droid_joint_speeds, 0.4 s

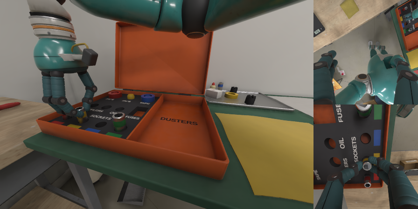R joints 86 42 -64 93 86 -95 -53, 478 -85 959, 1 -1 -100, -51 86 -1, 10, tips 0 -14 145, 12 13 146, -12 14 146. L joints -5 147 56 84 -32 113 -47, 290 234 1353, 0 0 -100, 0 -100 0, 126, tips 0 75 145, 12 -74 147, -12 -74 147. Torso joints 480. Base. Head -43 23. Camera 176 -63 1070, 67 -63 -39, -68 -73 0

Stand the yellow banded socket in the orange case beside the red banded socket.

[-0.01, 0.00, -0.01, 0.00, -0.01, 0.01, 0.00, 1.00, 0.000, -0.017, 0.006, 0.000, 0.011, 0.005, 0.000, 0.011, 0.005, 0.00, 0.00, 0.00, 0.00, 0.00, 0.00, 0.00, 0.00, 0.000, 0.000, 0.000, 0.000, 0.000, 0.000, 0.000, 0.000, 0.000, 0.000, 0.000, 0.000, 0.000, 0.00, 0.00]
